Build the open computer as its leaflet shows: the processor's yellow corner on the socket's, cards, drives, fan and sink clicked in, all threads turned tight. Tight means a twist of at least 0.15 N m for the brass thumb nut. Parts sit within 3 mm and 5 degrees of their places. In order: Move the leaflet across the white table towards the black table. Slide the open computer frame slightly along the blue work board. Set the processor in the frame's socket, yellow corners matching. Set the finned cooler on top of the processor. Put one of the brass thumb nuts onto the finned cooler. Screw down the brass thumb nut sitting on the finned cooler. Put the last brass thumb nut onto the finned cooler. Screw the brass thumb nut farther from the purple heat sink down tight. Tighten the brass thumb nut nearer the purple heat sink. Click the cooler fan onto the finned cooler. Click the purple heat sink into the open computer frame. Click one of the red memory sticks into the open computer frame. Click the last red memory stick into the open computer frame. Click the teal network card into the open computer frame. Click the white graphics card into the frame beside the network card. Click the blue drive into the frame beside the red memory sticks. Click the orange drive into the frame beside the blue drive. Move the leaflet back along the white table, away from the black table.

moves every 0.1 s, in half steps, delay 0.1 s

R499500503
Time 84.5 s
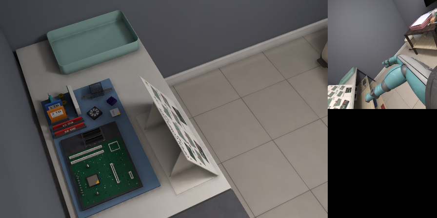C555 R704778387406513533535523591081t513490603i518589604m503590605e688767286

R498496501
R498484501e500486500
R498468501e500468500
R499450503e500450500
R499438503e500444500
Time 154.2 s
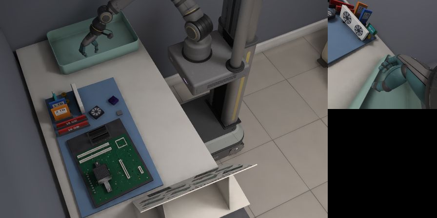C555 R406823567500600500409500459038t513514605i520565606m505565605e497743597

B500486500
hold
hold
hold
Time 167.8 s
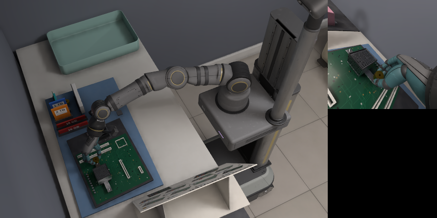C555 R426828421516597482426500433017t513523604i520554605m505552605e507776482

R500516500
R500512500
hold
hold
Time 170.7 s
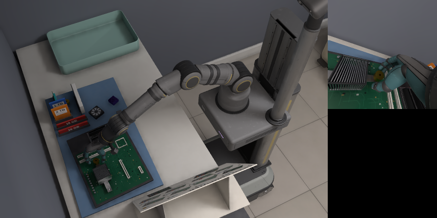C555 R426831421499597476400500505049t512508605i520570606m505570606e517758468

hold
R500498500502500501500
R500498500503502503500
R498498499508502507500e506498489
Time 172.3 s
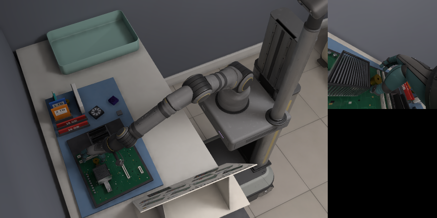C555 R423830420473596500404473505056t512505605i520573606m505573605e526760453

R480498490
R478498485
R472500483t502503500
R466500487t503506501
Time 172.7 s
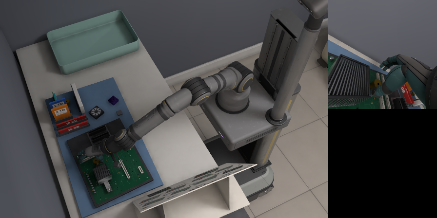C555 R420829418473596501404473504062t511499604i520573606m505573605e524763453

R461500500t502508501
R463500512t500510501
R469500525t498510500
R482500532t496508500
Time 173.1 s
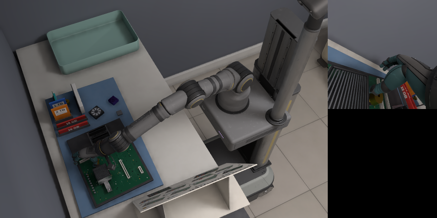C555 R415829418473596501404472505055t517506605i520573606m505573605e519769455

R494500534t495505499
R508500531t494501500
R521500525t494498500
R532500516t495495500
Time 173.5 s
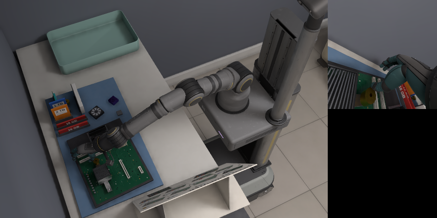C555 R415829423472596501404472505049t512512605i520573606m505573605e520766456

R535500503t498494500
R535500492t500492500
R529500481t502491500
R519498473t503492500
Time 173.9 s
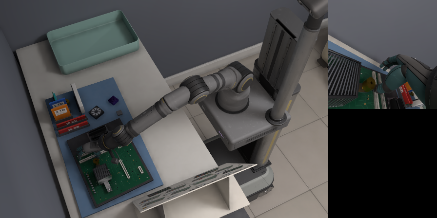C555 R420829423472596501404472505053t508507604i520573606m505573605e524761454

R505500470t505494500
R490500469t507496500
R478500474t508500500
R468500484t508504500
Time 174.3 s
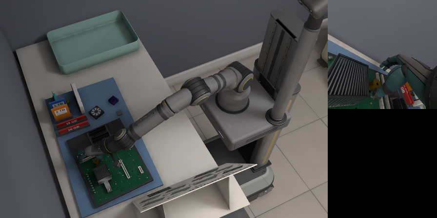C555 R421829419473596501404473504063t508498604i520573606m505573605e524762453

R462500499t507506500
R463500512t502507500
R470498523t499506500
R481498529t496505500
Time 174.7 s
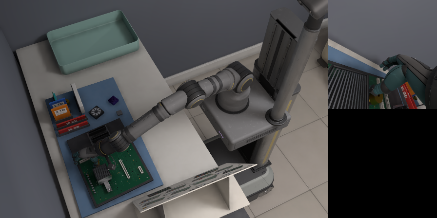C555 R416830418473596501404473505058t519503604i520573606m505573605e520768454

R494500534t494504500
R507500533t492502501
R522502527t490499501
R532502518t490495500
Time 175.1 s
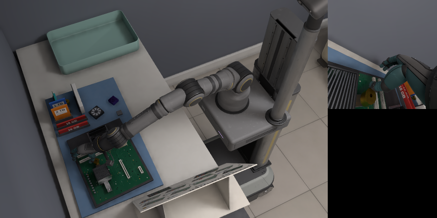C555 R414829422472596501404472505048t518512604i520573606m505573605e519767456

R537502505t492492500
R535502492t495489499
R529500481t499490499
R517498472t502492499
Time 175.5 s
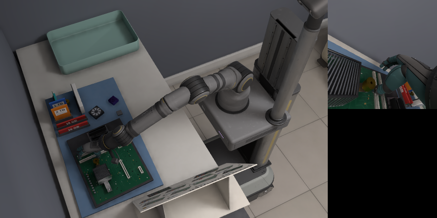C555 R420830423472596501404472505055t507506604i520573606m505573605e524762454

R504498474t504496500
R491500473t505498501
R477500481t505501501
R469500486t507503501
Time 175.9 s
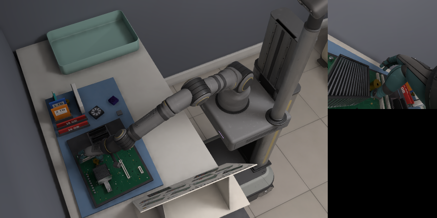C555 R420829419473596501404473504064t508497604i520573606m505573605e524763453

R462502499t507507501
R462500511t504509501
R467500524t501510501
R480498531t498509500
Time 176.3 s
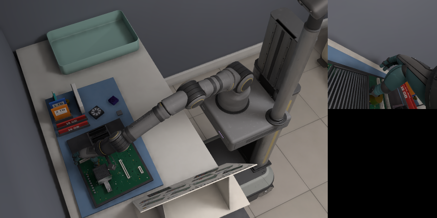C555 R416830418473596501404473505060t518501604i520573606m505573605e521768454

R493500536t495507500
R507500533
R520500527t492500500
R530502518t492496500
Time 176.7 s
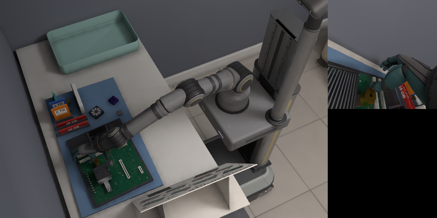C555 R414829422472596501404472505049t517512605i520573606m505573605e520767456

R537502505t494493500
R536502494t496491500
R530500483t500489499
R521500478t502490499
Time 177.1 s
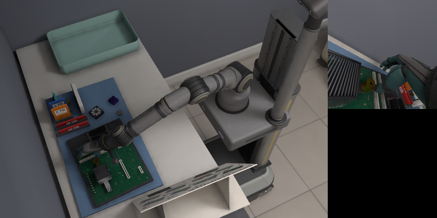C555 R420829423472596501404472505050t507510604i520573606m505573605e524762454

Rt505492500
Rt507495500
Rt507498501
R500500500t505500500
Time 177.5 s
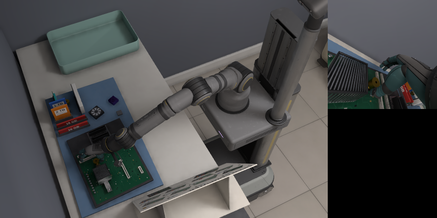C555 R422829421472596501404472504060t511500604i520573606m505573605e525761452

Rt503502500
Rt502503500
R494500493t501504501
R489498485
R479500481t501505501
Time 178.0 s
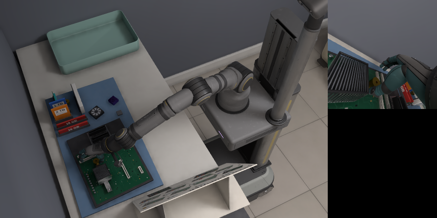C555 R422829420472596501404472504060t513500604i520573606m505573605e525762452

R471500485
R465500496t501508500
R461498507t500509500
R468498518t498510500
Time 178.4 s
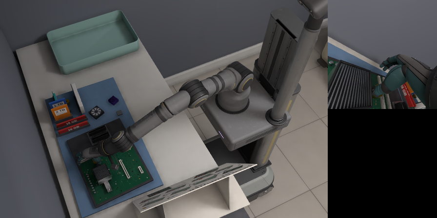C555 R418830417473596501404473504061t516500604i520573606m505573605e522766453

R474498529t497508500
R488500532t496505500
R500500534t495502500
R515502527t494499500
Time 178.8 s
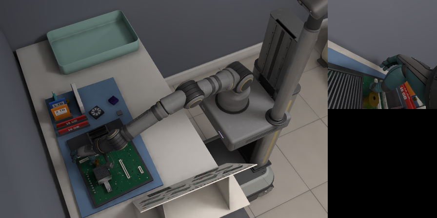C555 R414829420473596501404472505050t516511604i520573606m505573605e519769455

R527498519t496497500
R533500508t497495500
R535498498t499494500e525468490
R531500486t501492500
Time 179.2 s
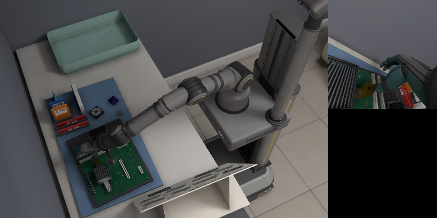C555 R417829424472596501404472505049t510512604i520573606m505573605e522763455

R526500478t503491500
R526508478t504492500
R528516483t506494500
R523516489t507497501
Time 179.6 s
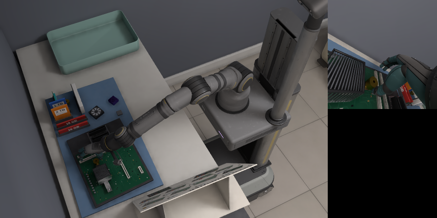C555 R422830421472596501404472504058t509503604i520573606m505573605e526761452

R515512499t503501501
Rt500503500
Rt499504500
hold
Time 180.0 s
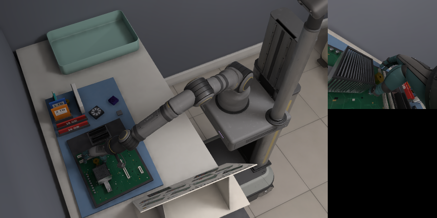C555 R425832421472596501404472505058t513502605i520573606m505573605e527760451

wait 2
R500470500t500504500i500498500m500495500
R500440500t500509500i500493500
R499412502t500504500i500491500m500495500
R499408502t500503500i500497500m500495500
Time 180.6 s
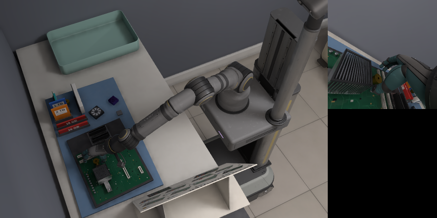C555 R425827420472596501404472505047t513510605i520569606m505569605e528757453

R499422502t500500499m500499500
R500442500t500505499i499498499m500497499
R499466502t500501500m500498500
Rt500502501i500498500
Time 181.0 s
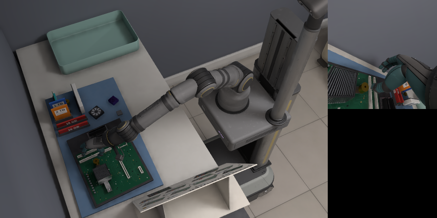C555 R425816420472596501404472505042t513512604i520567606m505566605e529752456

Rt500507500i500496500m500496500
Rt500503500i500499500m500499500
Rt500499500i500501500m500501500
Rt500497500i500502500
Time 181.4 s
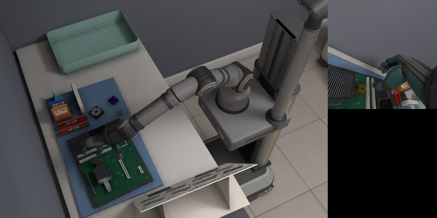C555 R425814420472596501404472505036t513515605i520564605m505564605e529752456

B500497500
B500488500
B500476501
B500462501
B500451501
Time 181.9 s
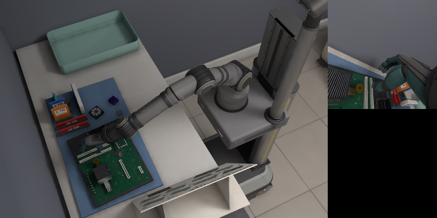C555 R422814426472596501404472504038t513514604i520565605m505565605e526752464

B500442501
B500436501
B500432501
B500430501
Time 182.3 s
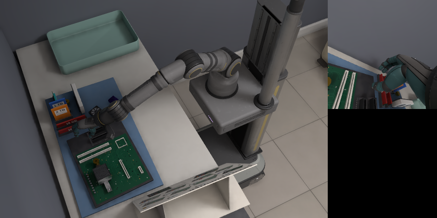C555 R414814444472596501404472504038t513514604i520565605m505565605e518752480

B500432501
B500437501
B500445501
B500455501
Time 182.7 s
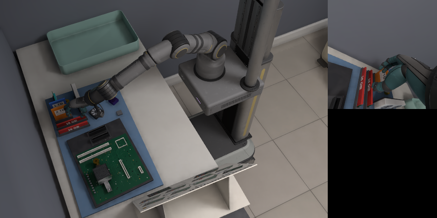C555 R401814471472596501404472504038t513514604i520565605m505565605e504752509

B500466501
B500479501
hold
hold
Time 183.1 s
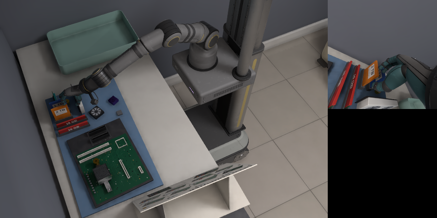C555 R396814482473596501404473504038t513514604i520565605m505565605e500752518

hold
hold
hold
R490488520494514493500
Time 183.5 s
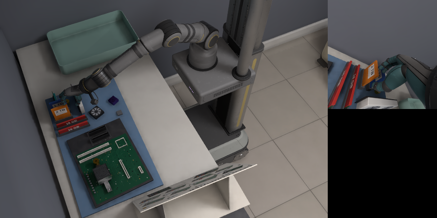C555 R396814481472596501404472504038t513514604i520565605m505565605e500752518

R478480541485530488500
R459490572476550480500
R448514596466564476500
R443548604460570476500
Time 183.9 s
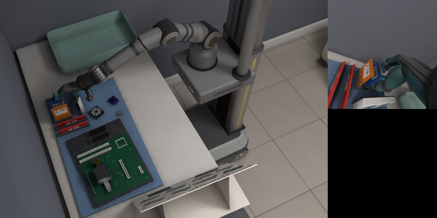C555 R393812488479598497405480522038t513514604i520565605m505565605e495755522

R446574601460568482500
R459588574468552488500
R472590549479532494500
R485574522490516498500
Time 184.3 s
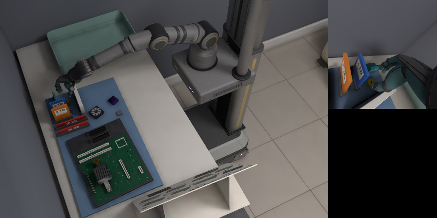C555 R385823502486597483417498556038t513514604i520565605m505565605e486767526

R494554510
R499530504
R500514500500500500500
hold
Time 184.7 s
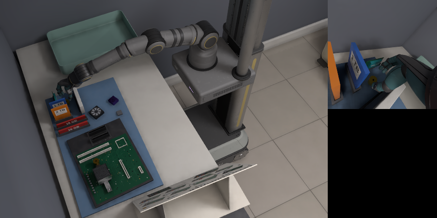C555 R383832504485597481420500560038t513514604i520565605m505565605e485770526

hold
hold
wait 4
R498518499
R499536497
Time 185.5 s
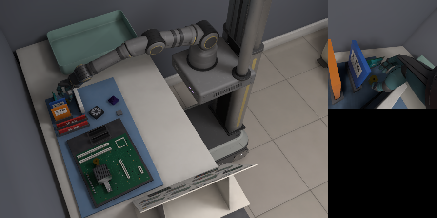C555 R383832504486597481420500560038t513514604i520565605m505565605e485771526

R497544497
R497538497
R499524497
hold
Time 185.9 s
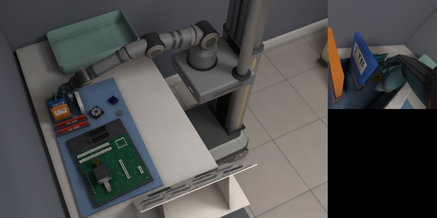C555 R383839503486597481420500560038t513514604i520565605m505565605e484776525

hold
hold
hold
Rt500505500i500495500m500495500
hold
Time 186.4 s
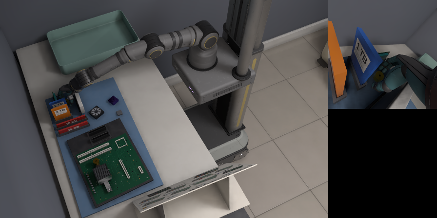C555 R383840503486597481420500560036t513515604i520564605m505564605e484776525

Rt500505500i500495500m500495500
Rt500505500i500495500m500495500
Rt500504500i500495500m500495500
Rt500504500i500495500m500495500
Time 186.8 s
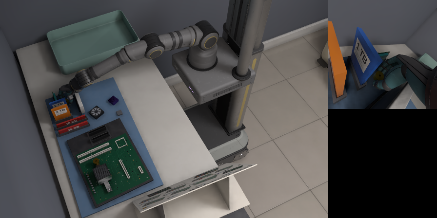C555 R383840503486597481420500560025t513520605i520558605m505558605e484776525

Rt500505500i500495500m500495500
Rt500502500i500495500m500495500
Rt500503499i500499499m500499499
Rt501509498i499497499m500497498
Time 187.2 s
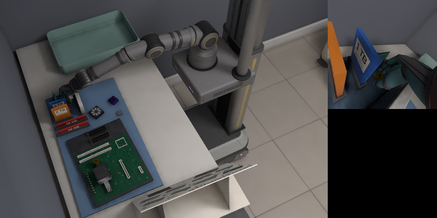C555 R383840503485597481420500560020t513521605i520553606m505553606e484776525

Rt501515496i499495498m500495497
Ri499494498
R499482502t501514496i499493498m499493498
R499452502
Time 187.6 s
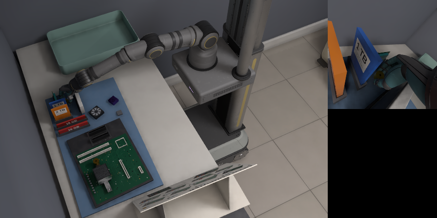C555 R383839503486597481420500560018t513524604i520553605m505554605e484776525

R499414502
R500384500m500493497
R502372501
R502378501
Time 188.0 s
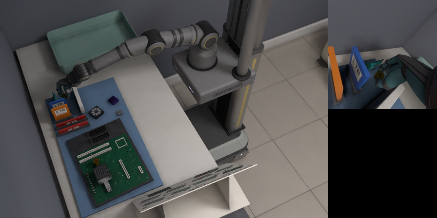C555 R383824503485597481420500560017t513524604i520553605m505554605e485769526

R501400503
R503428503
R503456503
hold
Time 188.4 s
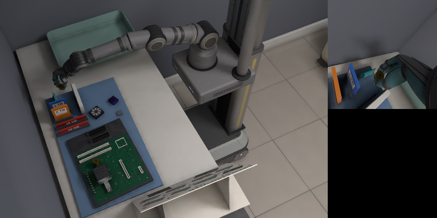C555 R383810503485597481420500560017t513524604i520553605m505554605e486766527

hold
R500498500
hold
hold
hold
